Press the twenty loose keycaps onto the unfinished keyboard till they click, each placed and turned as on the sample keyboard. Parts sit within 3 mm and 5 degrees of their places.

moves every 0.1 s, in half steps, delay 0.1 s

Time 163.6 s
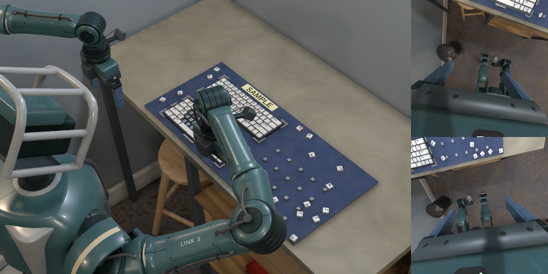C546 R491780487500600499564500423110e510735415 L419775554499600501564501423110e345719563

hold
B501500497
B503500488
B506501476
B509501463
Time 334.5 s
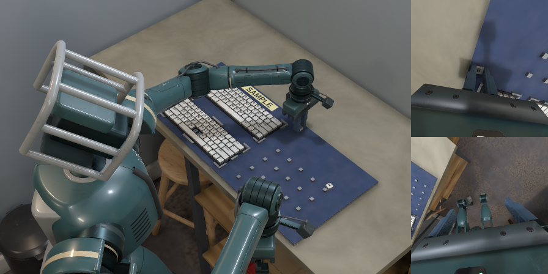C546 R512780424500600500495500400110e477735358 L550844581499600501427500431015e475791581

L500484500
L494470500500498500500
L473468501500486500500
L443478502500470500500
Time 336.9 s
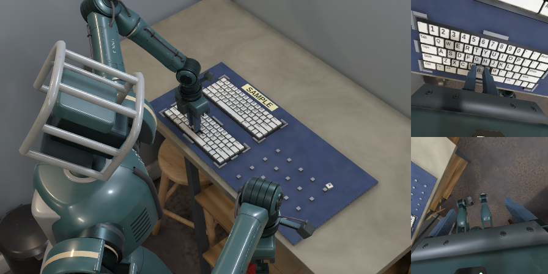C546 R512780424500600500495500400110e477735358 L471841585499600500561501420015e420732590

L500506500500500500510
L500502500500500500506
hold
hold
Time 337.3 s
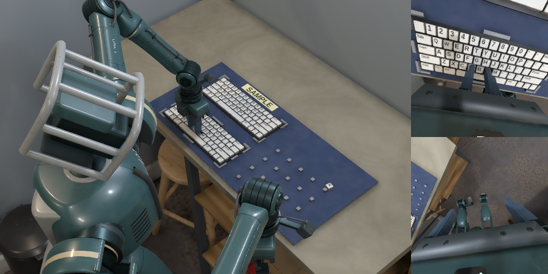C546 R512780424500600500495500400110e477735358 L470842585499600500561501420021e420732591

hold
L500496500
L500494500
hold
hold
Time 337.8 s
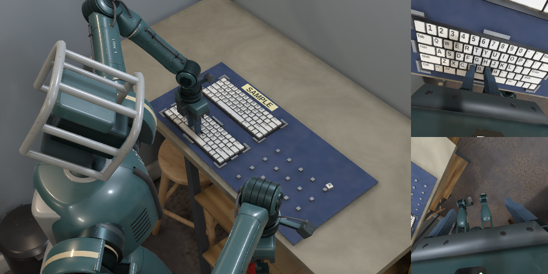C546 R512780424500600500495500400110e477735358 L470842585499600500561501420021e420732590

hold
L500500500500498500479
hold
L500500500500500500500
hold
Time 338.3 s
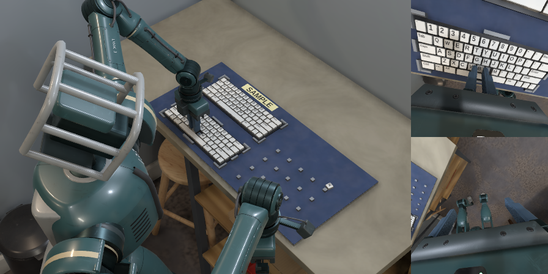C546 R512780424500600500495500400110e477735358 L470841585499600500561501421003e420732590

hold
hold
L500504500
L502508501
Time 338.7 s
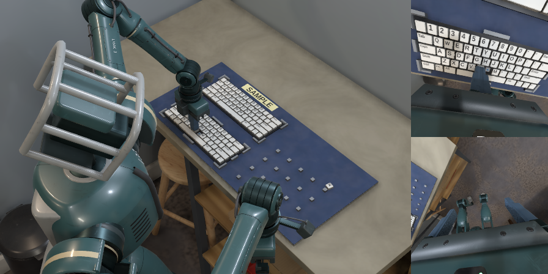C546 R512780424500600500495500400110e477735358 L470842585499600500561501421000e420732591

L502514501
L500518500
L500520500
L500520500
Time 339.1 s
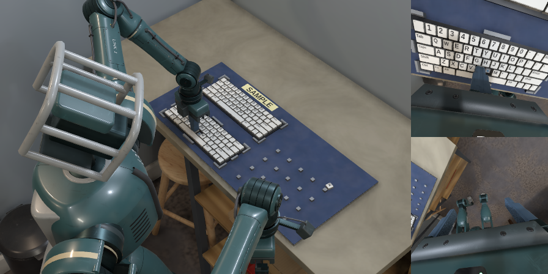C546 R512780423500600500495500400110e477735358 L471843585499600501561501421000e421733591

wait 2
L500500500
L505482497500500500524
L526474485500502500500
L548476468500504500500
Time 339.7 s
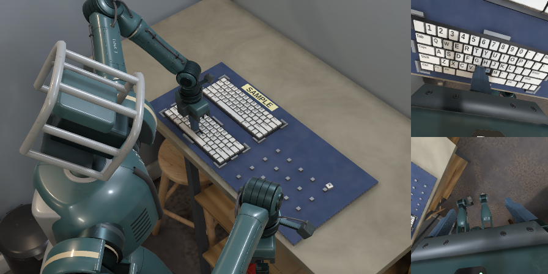C546 R512780424500600499495499400110e477735358 L471841584499600501561501421003e420732591

L578484448500506500500
L598488437500506500500
L609488430500506500500
L610490428500506500500
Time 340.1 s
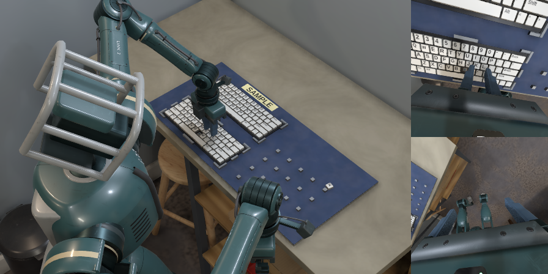C546 R512779424500600500495499400110e477735358 L489837573499600501558501418024e431747597

L609492430498506499500
L608496431498506499500e594678488
L609498430501506498500e609664461
L612500427501508498500
